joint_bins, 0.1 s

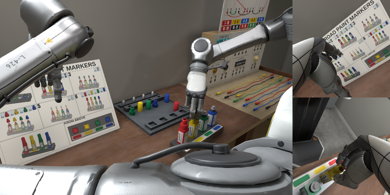R joints 92 74 -106 106 -39 61 80, 468 -203 133, 1 1 -100, -57 82 0, 24, tips 15 31 134, 26 70 135, 6 72 135, -11 46 65. L joints 64 61 -39 123 61 -98 65, 635 227 274, 0 0 -100, -100 0 0, 104, tips 9 10 133, 25 -112 135, 7 -113 135, -11 -113 131. Torso joints 690. Base. Camera 41 371 530, 70 -56 -44, -61 -79 3

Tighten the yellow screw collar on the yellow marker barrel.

131 117 128 120 122 150 100 59 128 128 128 128 128 128 128 128 128 128 128 128 128 128 128 128 128 128 128 255 128 128 128 128 128 128 128 128 128 128 128 128 128 128 128 128
